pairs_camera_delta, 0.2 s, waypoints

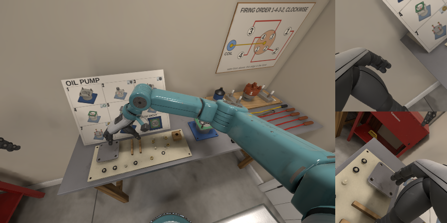R -179 117 467, 1 72 70, -99 13 -11, 96, tips 15 -10 123, 21 104 125, 4 104 125. L -473 154 314, 0 71 70, 25 68 -69, 96, tips 15 12 123, 21 -106 124, 4 -106 125. Base. Head -14 44. Camera 480, 0 -71 -70

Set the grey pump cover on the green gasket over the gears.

R: position x=-74 y=+33 z=-2 rotation rx=+0.1 ry=-3.0 rz=-2.4 index index_x=+0 index_y=+0 index_z=+0 middle middle_x=+0 middle_y=+0 middle_z=+1 | L: position x=+0 y=+0 z=+1 rotation rx=+0.0 ry=+0.1 rz=+0.0 | base forward=+0 left=+0 turn_left=+0.0
